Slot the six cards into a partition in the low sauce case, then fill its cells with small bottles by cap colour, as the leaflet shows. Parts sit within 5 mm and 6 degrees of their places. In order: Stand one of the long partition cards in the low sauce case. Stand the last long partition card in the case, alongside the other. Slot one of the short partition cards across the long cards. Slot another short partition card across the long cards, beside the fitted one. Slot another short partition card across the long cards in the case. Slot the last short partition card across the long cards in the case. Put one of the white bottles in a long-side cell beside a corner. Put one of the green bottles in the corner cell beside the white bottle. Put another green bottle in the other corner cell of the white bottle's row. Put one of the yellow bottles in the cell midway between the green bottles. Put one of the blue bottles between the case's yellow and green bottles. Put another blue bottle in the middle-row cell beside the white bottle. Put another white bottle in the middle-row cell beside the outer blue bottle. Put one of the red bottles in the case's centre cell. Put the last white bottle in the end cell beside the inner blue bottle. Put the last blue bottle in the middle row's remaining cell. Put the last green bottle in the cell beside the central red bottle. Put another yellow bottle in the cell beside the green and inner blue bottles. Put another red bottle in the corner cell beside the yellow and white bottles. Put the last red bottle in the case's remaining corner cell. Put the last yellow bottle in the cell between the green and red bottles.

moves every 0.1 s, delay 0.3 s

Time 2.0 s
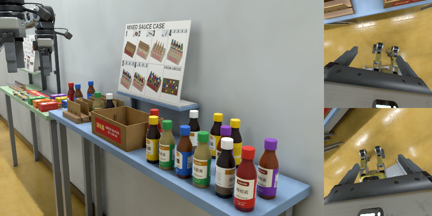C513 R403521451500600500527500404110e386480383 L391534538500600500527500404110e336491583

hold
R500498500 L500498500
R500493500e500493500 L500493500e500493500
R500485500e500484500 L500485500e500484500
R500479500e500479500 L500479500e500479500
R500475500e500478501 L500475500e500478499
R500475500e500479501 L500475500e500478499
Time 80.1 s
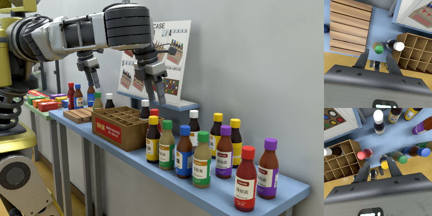C513 R497550481522596516556501417050e481497400 L426553582521597516561500421050e354487610

R504508486
R502504495
hold
hold
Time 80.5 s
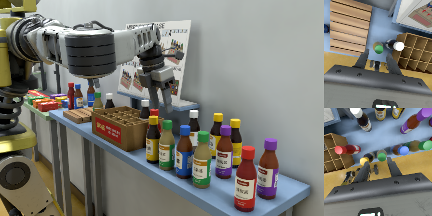C513 R501552464520597516561500421050e466507388 L426553582521597516561500421050e354487610

hold
R503508500
R505516500
R505520501
R505519503
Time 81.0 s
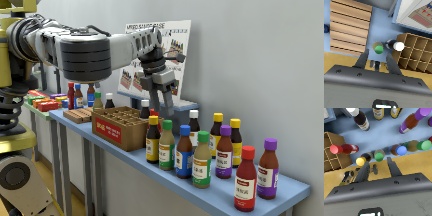C513 R502554463520597516561500421050e465509387 L426553582521597516561500421050e354487610

R504517503
R503514502
R501508501
hold
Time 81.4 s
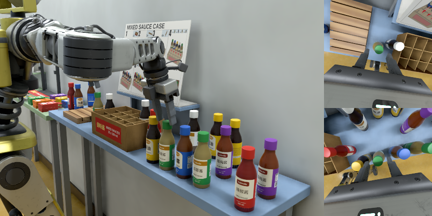C513 R504561463520597516561500421050e466508388 L426553582521597516561500421050e354487610

hold
hold
R501500500500500500460
R500500500500500500460
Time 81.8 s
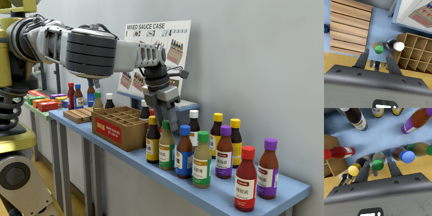C513 R505565464520597516561500421050e467507388 L426553582521597516561500421050e354487610

R500500500500500500468
hold
R500493500
R500482500
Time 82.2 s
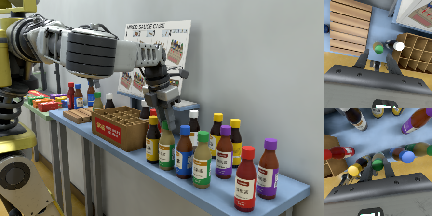C513 R505565464521597516561500421029e467507388 L426553582521597516561500421050e354487610

R500468501
R499455501
R500449501
R500448500
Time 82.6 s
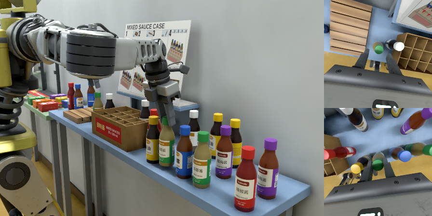C513 R505560464520597516561500421029e467507388 L426553582520597516561500421050e354487610

R499448501
R498447502
R497448502
R496449502
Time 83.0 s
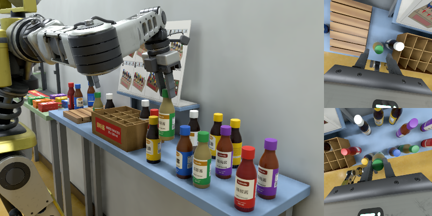C513 R504538464520597516561500421029e469505390 L426553582520597516561500421050e354487610

R494457504
R492471506
R490487513e506486508
R489499525e509483512
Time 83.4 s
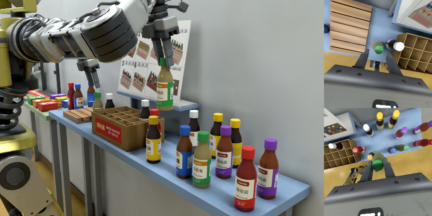C513 R503516465520597516561500421029e475499394 L426553582520597516561500421050e354487610

R489506537e514479520
R490510546e517474528
R492510550
R494509550
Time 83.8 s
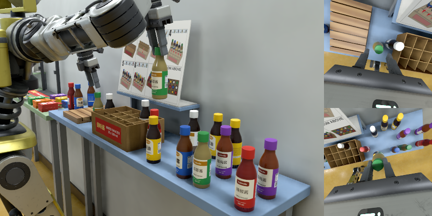C513 R498512473521597516561500421029e479492399 L426553582520597516561500421050e354487610

R495509551
R495510551
R495510551
R496509550e508486547
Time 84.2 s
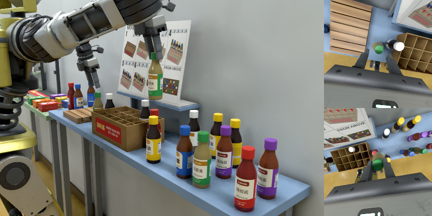C513 R495517494520597515561500421029e487481413 L426553582520597516561500421050e354487610

R497507543e504488541
R498505531
R499503519
hold
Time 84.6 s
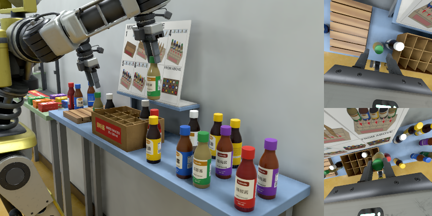C513 R494521516520597515561500421029e492474434 L426553582520597516561500421050e354487610

R500499502
hold
hold
R500510499
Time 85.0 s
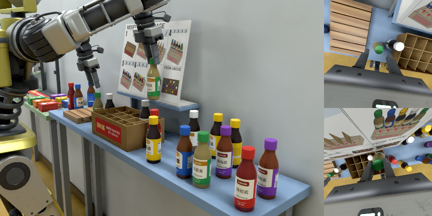C513 R493523523520597516561500421029e493472443 L426553582521597516561500421050e354487610

R499522499
R500531499
R500534500
R500530500
R499524500
